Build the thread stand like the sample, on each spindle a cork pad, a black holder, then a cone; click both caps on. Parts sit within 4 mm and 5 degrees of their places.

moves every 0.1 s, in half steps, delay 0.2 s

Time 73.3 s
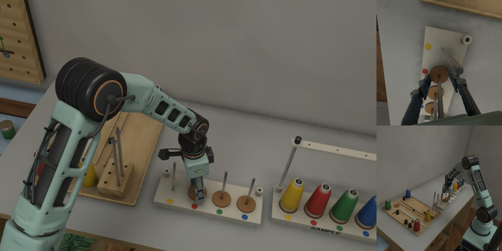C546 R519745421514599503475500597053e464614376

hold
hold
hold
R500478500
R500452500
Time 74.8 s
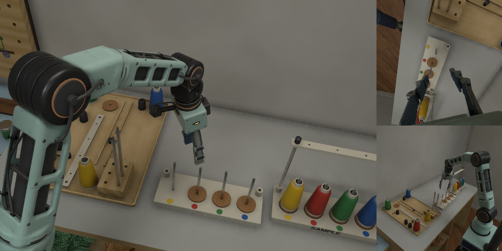C546 R512704429515599507459500591066e452600360

R449494562504464496500
R449500562504464496500
R448506564504462496500
R448512564504462496500
R449518560504464498500
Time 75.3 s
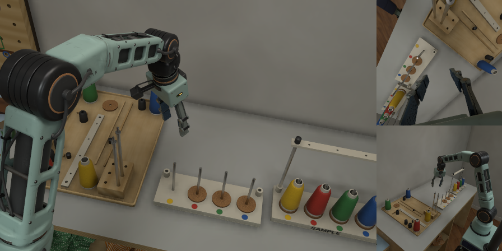C546 R498698446515598514431500572066e449601362

R451520560504464498500
R451524562506464499500
R451528562506464499500
R449530560506462499500
R451532558506464499503
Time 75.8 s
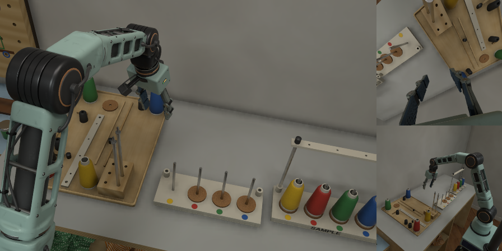C546 R484703463511597522410500544066e449605369

R451532558506464501500
R451532560506464501500
R451534560506464501500
R451534560506464501500
R451534558506464501500
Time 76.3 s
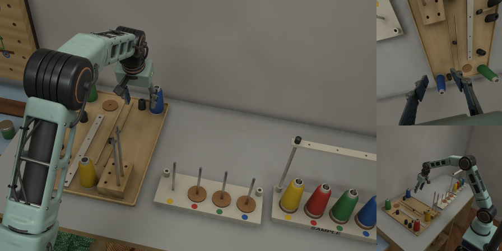C546 R470712479503596529401500511069e451612379

R449534560508462501500
R451532560508464503500
R449532560506464503500
R453534556506466503500
R451534556506466503500
